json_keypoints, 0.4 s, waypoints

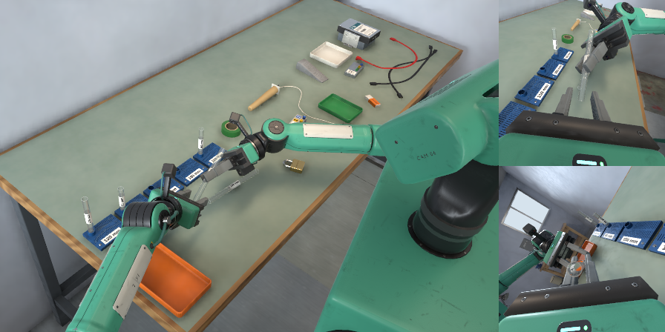R 522 -239 111, 41 89 -18, 57 -41 -71, 13. L 520 -181 87, 0 -87 -50, -100 1 0, 36. Camera 143 459 900, 27 -68 -68, -89 -45 10
{"right": {"points": [472.3, -346.5, 133.1, 512.4, -232.7, 123.0, 531.2, -246.2, 99.4]}, "left": {"points": [520.8, -77.5, 147.5, 492.3, -181.2, 87.3, 548.3, -181.5, 87.4]}}

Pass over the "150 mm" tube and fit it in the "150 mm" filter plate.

{"right": {"points": [473.3, -347.1, 134.0, 515.8, -235.5, 118.5, 527.4, -243.7, 104.2]}, "left": {"points": [520.0, -69.7, 152.8, 489.9, -173.3, 92.2, 549.8, -173.5, 92.4]}}
